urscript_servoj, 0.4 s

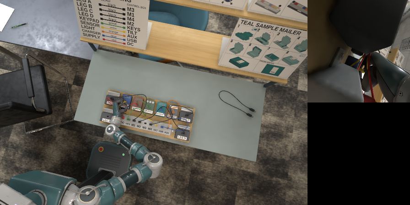R joints 39 43 -90 102 -42 -63 31, 545 -140 923, 77 -56 -32, 59 81 0, 0, tips 15 37 104, 18 57 108, 6 45 64, -10 42 56, -22 41 51. Torso joints 846. Base. Camera 375 -365 2155, 16 4 -99, 23 -97 -1
servoj([0.6808, 0.7471, -1.5759, 1.7796, -0.7261, -1.1075, 0.5404])
rq_move(255)
set_thumb([0.015, 0.037, 0.104])
set_index([0.018, 0.057, 0.108])
set_middle([0.006, 0.045, 0.064])
set_ring([-0.010, 0.042, 0.056])
set_little([-0.022, 0.041, 0.051])
set_torso([0.846])
set_base([0.000, 0.000, 0.0000])

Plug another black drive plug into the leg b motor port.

servoj([0.6822, 0.7504, -1.5724, 1.7898, -0.7263, -1.1125, 0.5302])
rq_move(236)
set_thumb([0.018, 0.029, 0.108])
set_index([0.018, 0.065, 0.108])
set_middle([0.006, 0.043, 0.073])
set_ring([-0.010, 0.041, 0.064])
set_little([-0.021, 0.039, 0.057])
set_base([0.000, 0.000, 0.0006])
